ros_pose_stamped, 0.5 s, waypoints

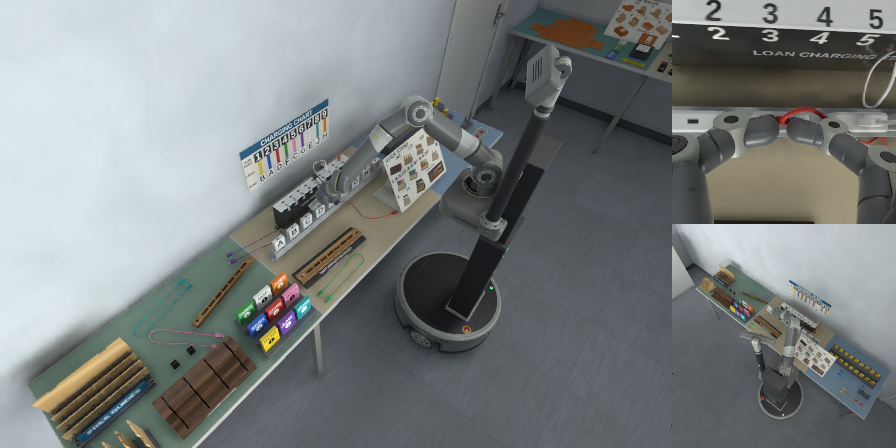R 641 388 130, 53 -10 -84, -10 -99 5, 5, tips 0 -16 158, 30 119 162, 0 12 160, -30 118 162. Base. Camera -186 1324 1442, 40 -51 -76, -79 -61 0
pose: {position: {x: 0.6407, y: 0.3881, z: 0.1301}, orientation: {x: 0.959, y: -0.043, z: 0.276, w: 0.040}}
gripper: {position: 0.0053}
thumb: {thumb_x: 0.0000, thumb_y: -0.0163, thumb_z: 0.1584}
index: {index_x: 0.0303, index_y: 0.1188, index_z: 0.1620}
middle: {middle_x: 0.0000, middle_y: 0.0123, middle_z: 0.1605}
ring: {ring_x: -0.0303, ring_y: 0.1182, ring_z: 0.1621}
base: {forward: 0.0000, left: 0.0000, turn_left: 0.000}

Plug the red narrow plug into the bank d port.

pose: {position: {x: 0.6410, y: 0.3870, z: 0.1236}, orientation: {x: 0.985, y: -0.042, z: 0.165, w: 0.034}}
gripper: {position: 0.0000}
thumb: {thumb_x: 0.0000, thumb_y: -0.0112, thumb_z: 0.1554}
index: {index_x: 0.0303, index_y: 0.1191, index_z: 0.1617}
middle: {middle_x: 0.0000, middle_y: 0.0042, middle_z: 0.1570}
ring: {ring_x: -0.0303, ring_y: 0.1186, ring_z: 0.1619}
base: {forward: -0.0001, left: 0.0000, turn_left: 0.000}
